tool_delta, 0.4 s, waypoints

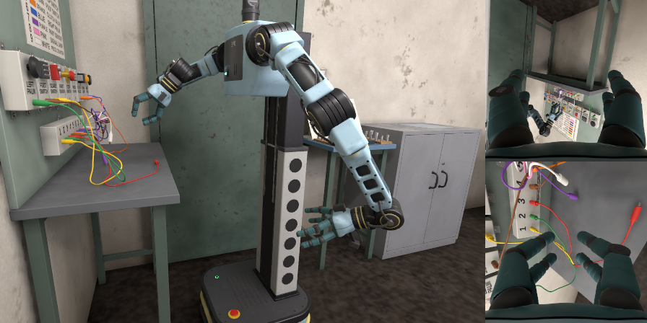R -362 86 998, -66 73 -14, 64 66 40, 30, tips 18 -23 131, 19 23 131, -19 23 131, -19 -23 131. L 201 378 752, -84 39 38, -37 12 -92, 112, tips 19 66 131, 19 -66 131, -19 -66 131, -19 66 131. Base. Camera 1101, 1 24 97, 100 -2 0

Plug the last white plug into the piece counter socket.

R545538546495504419499i500500500m500500500r500500500 L500500500500500500500t500500500r500500500 B500500500
